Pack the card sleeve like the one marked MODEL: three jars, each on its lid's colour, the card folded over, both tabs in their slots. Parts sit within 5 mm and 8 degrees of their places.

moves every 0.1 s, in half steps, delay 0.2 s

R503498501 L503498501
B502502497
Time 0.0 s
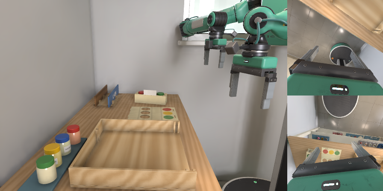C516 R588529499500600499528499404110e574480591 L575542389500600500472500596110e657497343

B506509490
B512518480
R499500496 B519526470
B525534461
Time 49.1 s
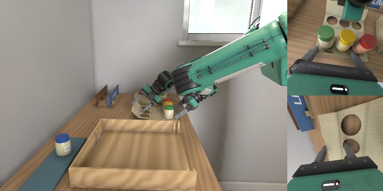C516 R492587506435576504576565497055e604540555 L542592498424565504505499600110e539531417

R497504499499500484500
Re484490498
hold
hold
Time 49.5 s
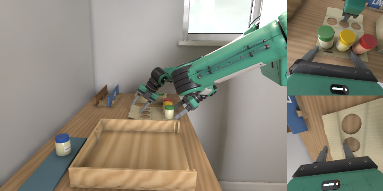C516 R492588505446584503584554496052e599537554 L542592498424565504505499600110e539531417

hold
L499500498500500500500
hold
hold
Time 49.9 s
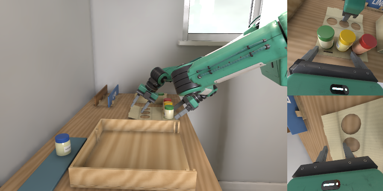C516 R492588505446584503584554496052e599537554 L542592498424565505505499600110e539531417

hold
L504500495
R505492497500500500493 L502504496
R511476498 L501512497
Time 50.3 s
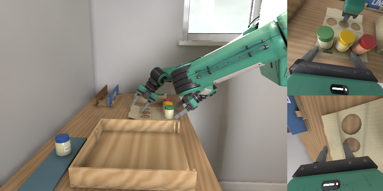C516 R492588505446584503584554496052e599537554 L542592498424565504505499600110e539531417

R511464502499500496493 L503518498
R500470507501500487493 L502518496
R483484514499500477493
R469496518499500469493
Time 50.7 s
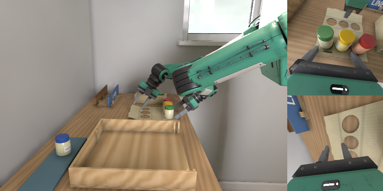C516 R493583506448586503585552496038e600535555 L542592498423564505505499600110e540531418

R464500522499500467492
R467500522499500467500
R466500525499500467500
R461506528498500465500
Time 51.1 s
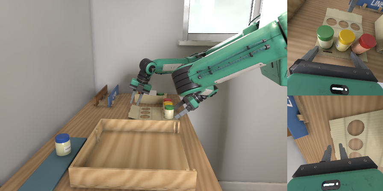C516 R487582510468595502595532496026e589531551 L542592498423564505505499600110e540531418

R460510530498502468500
R464510529498502472500
R474508522500500478500
R488502511
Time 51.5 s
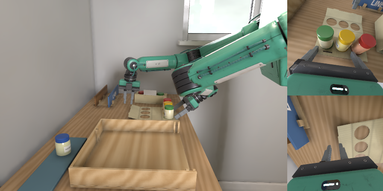C516 R479584516492600500600508495026e575525541 L542592498423564505505499600110e540531418

R499500503501500497500
R503500501
hold
R499506498
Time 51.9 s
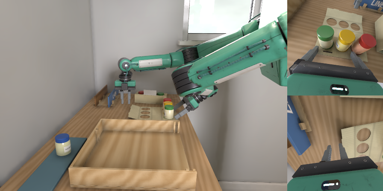C516 R476585519500600500600500495026e568521534 L542592498423564505505499600110e540531418

R500526500
R500540500
R503538501
R504524499502500506500
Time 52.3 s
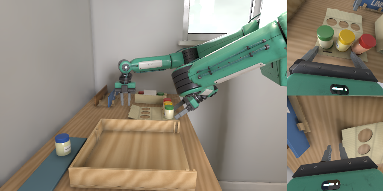C516 R476590519500600500600500495026e568523532 L542592498423564505505499600110e540531418

R509508499502500521500
R516488499503500529500
R522464500502500528500
R528454498501500519500
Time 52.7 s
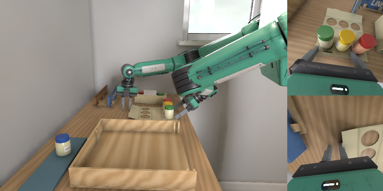C516 R477592519487599501599513495025e575527539 L542592498423564505505499600110e540531418

R531462496501500512500
R535480495
R543492495
R544490494499500488500
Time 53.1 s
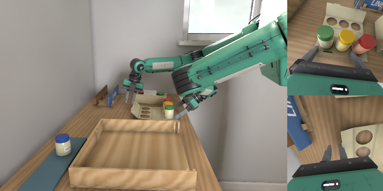C516 R482584519476597502597524495024e582527547 L542592498423564505505499600110e540531418

R538474496498500472500
R534454497498500461500
R537426497497500459500
R548418497498500461500
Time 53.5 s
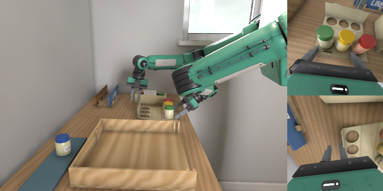C516 R490580518488599501599512495026e584526550 L542592499423564505505499600110e540531418

R562430495498500465500
R573448494499500469500e503460522
R585462494499500477500e519446543
R593470495500500486500e538442556
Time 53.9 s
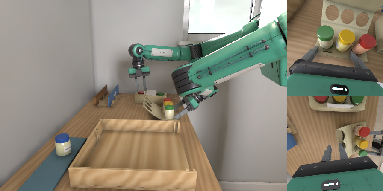C516 R503564517517598499598483495026e580516552 L542592499423564505505499600110e540531418

R600484495e556462559
R600496495499500503500
R592510494500500507500
R574520496500500514500
